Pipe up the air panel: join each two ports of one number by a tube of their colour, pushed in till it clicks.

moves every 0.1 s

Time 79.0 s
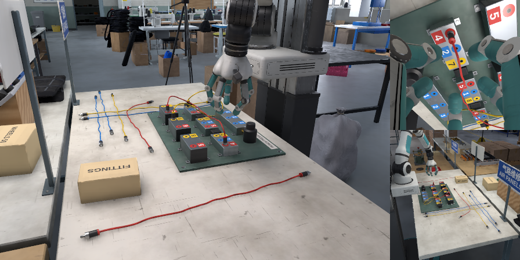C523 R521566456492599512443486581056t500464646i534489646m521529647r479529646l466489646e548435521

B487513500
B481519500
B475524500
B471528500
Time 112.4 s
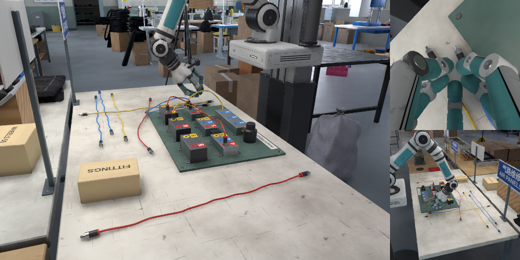C523 R499589574563576514425565484018t500482646i516495646m509514646r490513646l484495646e509453584

R494496500t500489500i511496500m507509500r493509500l489496500
R499498500t500489500i512496500m508510500r493510500l488496500
Rt500489500i512496500m508510500r493510500l488496500
Rt500490500i510497500m507509500r494509500l490497500
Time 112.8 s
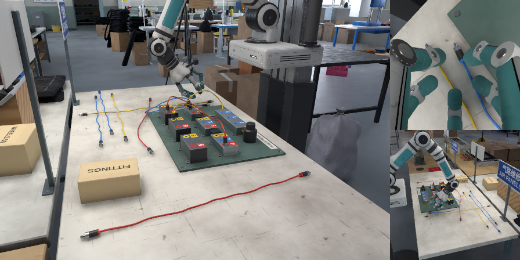C523 R498588574563576514425565484046t500469646i529491646m518525646r482524646l471491646e509453584

hold
hold
R509511503499504500500t500502500i499500500m499499500r501499500l502500500
R517521505499507500500t500506500i495502500m496496500r504495500l506502500
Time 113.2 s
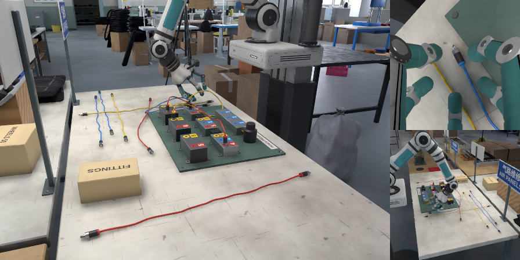C523 R501592575564576511425565486053t500465646i533489646m521528646r480528646l467489646e508454584

R516522506500506500500t500509500i491503500m494493500r506492500l509503500
R511519504500504501500t500503499i495501499m497496499r503496499l505502499
R506516502t500516493i478507489m487481489r513481489l522507489
R502513502500501500500t500501500i499500500m500499500r501499500l501500500
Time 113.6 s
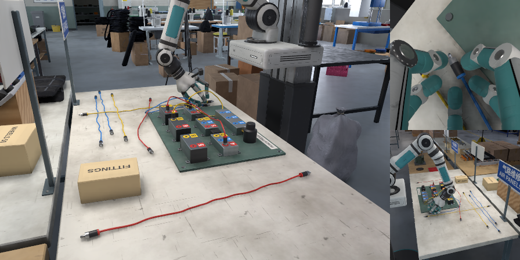C523 R505600576564577508424564490025t500478643i518494642m512516642r489515642l482494642e505458584

R499508501t500502502i500500502m500500502r500499502l501500502
R499503501t500501504i503499505m502503505r499502505l498499505
R499501500t500508501i495502502m498497503r503496502l505502502
R499501500t500511500i491503501m496495503r505494502l509503501
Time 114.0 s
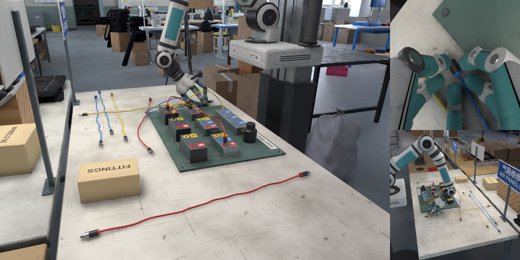C523 R504601576564577508424564490020t500481647i519494647m512514645r489514646l482494647e503460584

R499502500i489504500m495494502r505494501l510503500
R499502501i495502500m498498501r503498501l505502500
R499501501t500504500i495502499m497498500r502498500l504501499
R499501501t500509495i487504492m491491493r509490492l514505491
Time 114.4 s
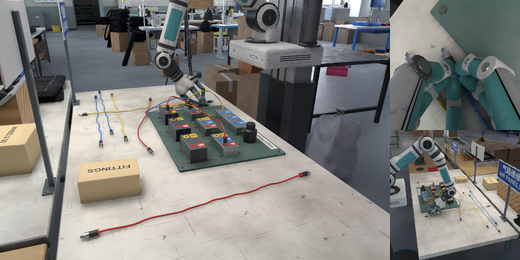C523 R503602575564577508424564490008t500488647i512496647m509509646r492509647l488496647e502461584

R499501501t500518489i475508482m483481483r516480482l526509481
Rt500524482i467511471m479473472r522473471l534512470
Rt500518488i474509480m483479480r517478480l527509479
Rt500501500i496502498m497497498r502496498l505502498
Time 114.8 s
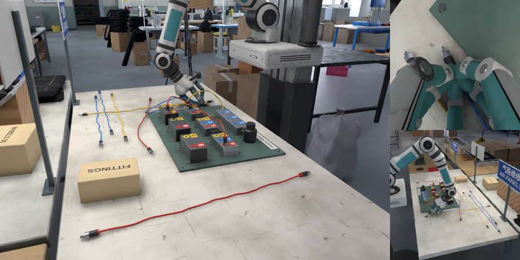C523 R503602576564577508424564490001t500492644i509497645m506507645r495507645l492497645e502461584

R501497501
R501495501t500502499i495502497r503496497l506502497
R501492501t500500499i499501500m499500500r500499500l502501499
R501490501t500505498i492503496m495494496r504493496l509503495
